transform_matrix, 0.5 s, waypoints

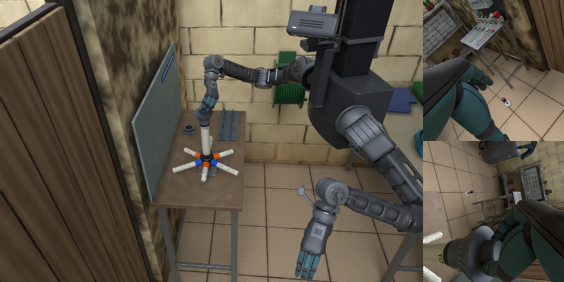R 512 -289 1202, 53 13 -84, -23 97 1, 35, tips 12 22 124, 15 72 125, 2 73 125, -13 64 122. L 345 528 1161, 5 1 -100, -60 -80 -3, 96, tips 15 12 123, 21 -106 124, 4 -106 125, -13 -107 122. Base. Camera 679 1019 2054, -11 -77 -62, -98 18 -4
right matrix: -0.816 -0.226 0.532 0.512 -0.185 0.974 0.130 -0.289 -0.547 0.008 -0.837 1.202; gripper: 0.035; thumb: 0.012 0.022 0.124; index: 0.015 0.072 0.125; middle: 0.002 0.073 0.125; ring: -0.013 0.064 0.122
left matrix: 0.798 -0.601 0.049 0.345 -0.602 -0.799 0.005 0.528 0.036 -0.034 -0.999 1.161; gripper: 0.096; thumb: 0.015 0.012 0.123; index: 0.021 -0.106 0.124; middle: 0.004 -0.106 0.125; ring: -0.013 -0.107 0.122
base: 0.000 0.000 0.000

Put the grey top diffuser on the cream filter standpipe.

right matrix: -0.824 -0.228 0.519 0.515 -0.188 0.974 0.128 -0.288 -0.534 0.008 -0.845 1.209; gripper: 0.020; thumb: 0.017 0.049 0.114; index: 0.019 0.054 0.120; middle: 0.004 0.063 0.123; ring: -0.012 0.061 0.121
left matrix: 0.798 -0.601 0.049 0.345 -0.602 -0.798 0.006 0.529 0.035 -0.035 -0.999 1.163
